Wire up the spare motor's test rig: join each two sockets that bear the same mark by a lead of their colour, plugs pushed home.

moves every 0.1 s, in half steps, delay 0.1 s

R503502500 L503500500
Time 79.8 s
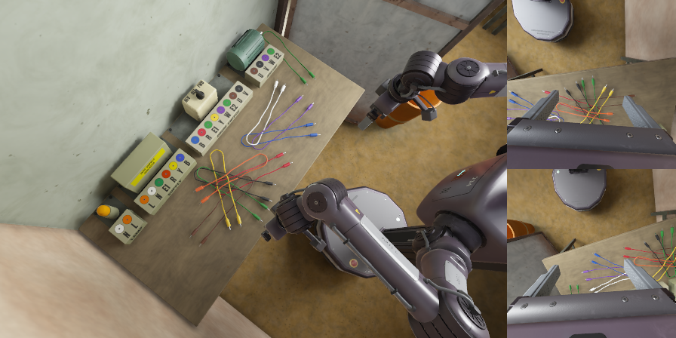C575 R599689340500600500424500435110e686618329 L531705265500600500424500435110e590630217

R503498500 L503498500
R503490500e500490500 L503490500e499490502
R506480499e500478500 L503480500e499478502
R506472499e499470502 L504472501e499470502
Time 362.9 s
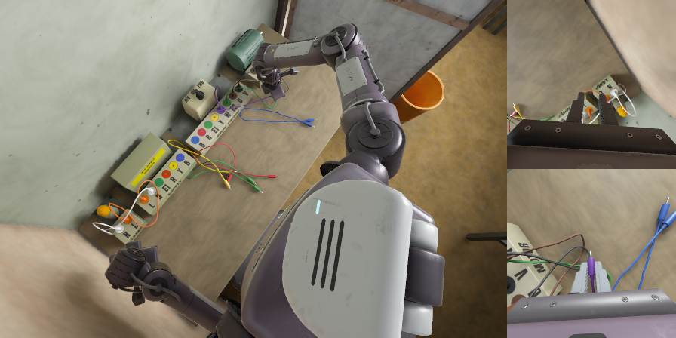C575 R540765401524596517533509406011e569646364 L431724243483598512403485483023e511700189

R508446529515538537500
R509458532514542541500
R507468528512542544500
R503476520510540546500
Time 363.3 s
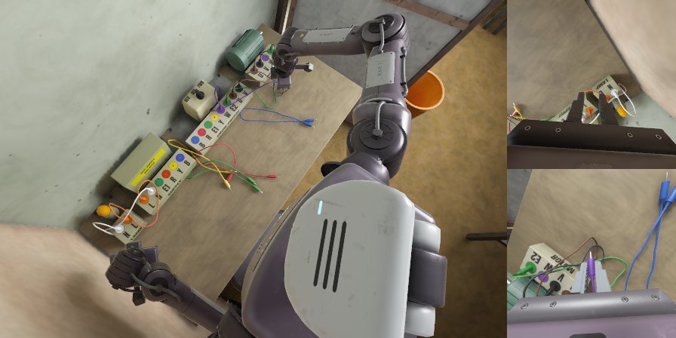C575 R541755408500597523498523403011e589638362 L431724243483598512403485483023e511700189

R499482512513538545500
R497486513516538545500
R495486519519536545500
R497484533523534545500
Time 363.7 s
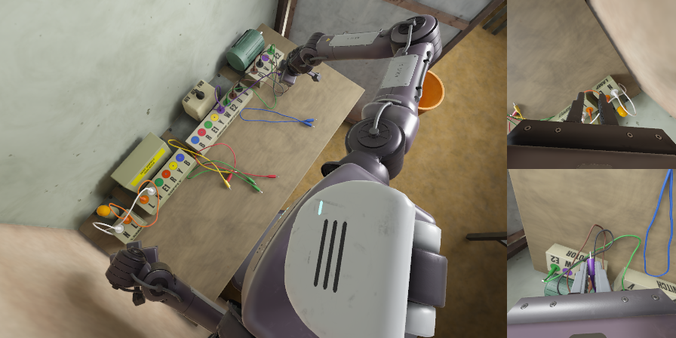C575 R541751412476590537461527412011e601634357 L431724243483598512403485483023e511700189

R499480544525534547500
R499478554522532547500
R491478564522530547500
R474490571518528549500
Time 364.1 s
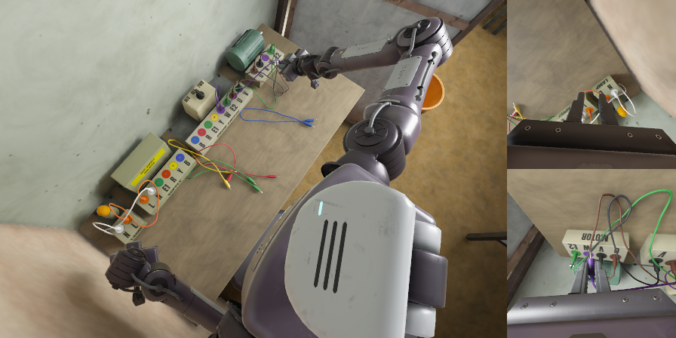C575 R539746424459570559432521429011e602636356 L431724243483598512403485483023e511700189

R459506574511524548500
R447526566506514538500e428566518
R448542556503508525500
R460540535502504514500
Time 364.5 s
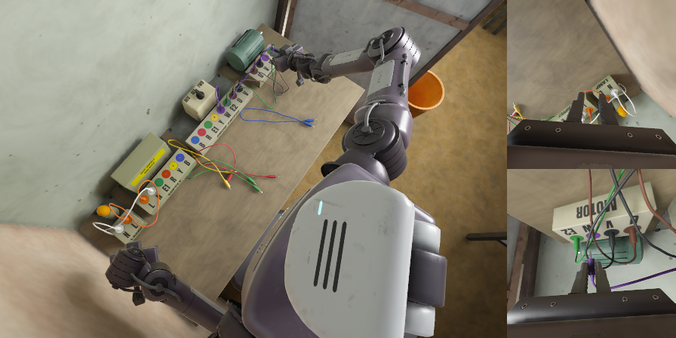C575 R529751439449553568421502439011e588650359 L431724243483598512403485483023e511701189

R480536513501502506500
R493520502
hold
hold
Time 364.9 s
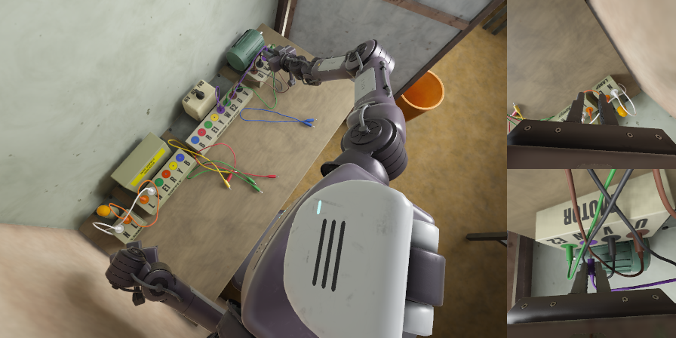C575 R526755441448551569420500440011e583656358 L431724243483598512403485483023e511700189

hold
R503508500
R504516498
R502516497
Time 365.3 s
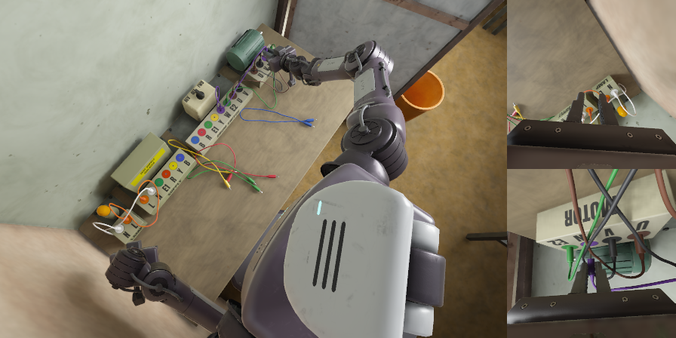C575 R526757441448551568420500440011e582658358 L431724243483598512403485483023e511700189

R501512498
R501512498
R501514498
R500516497
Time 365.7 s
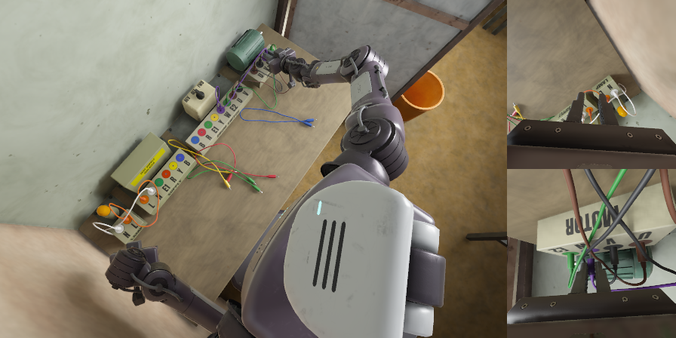C575 R527760441448551568420500440011e580661357 L431724243483598512403485483023e511700189

R502516497
R504520495
R504524495
R504524495
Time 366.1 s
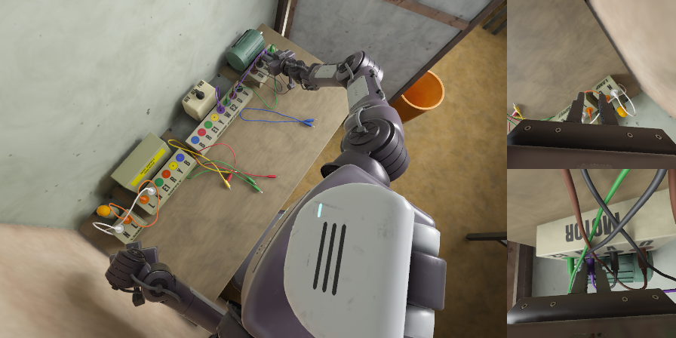C575 R527761441448550569420500440011e578664356 L431724243483598512403485483023e511700189

R504530495
hold
R504524495
R502512497
